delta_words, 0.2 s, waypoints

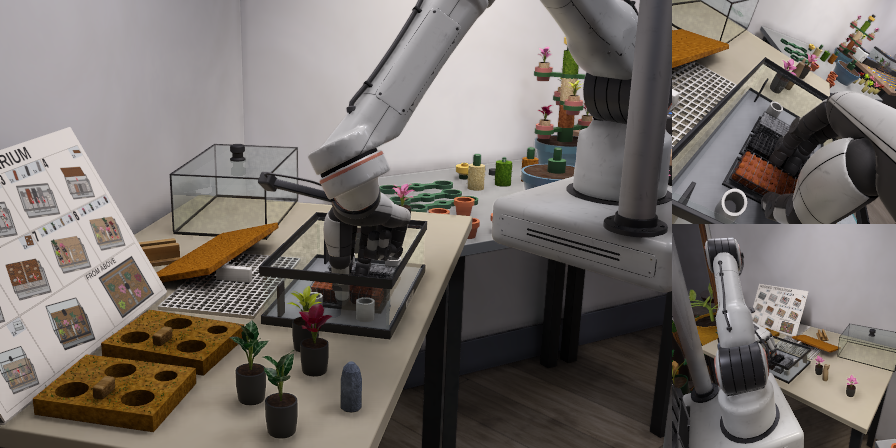R 20 481 1241, -6 98 18, 29 -16 95, 31, tips 21 39 177, 34 91 178, 9 91 178, -14 61 80, -31 59 73. Base. Camera 526, 0 30 95, 100 0 0

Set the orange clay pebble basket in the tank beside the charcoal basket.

R left 2 down 3 tipnear 1 tipright 2 close 15t501514497i499493498m499494498r500500500l501500500 B500500500
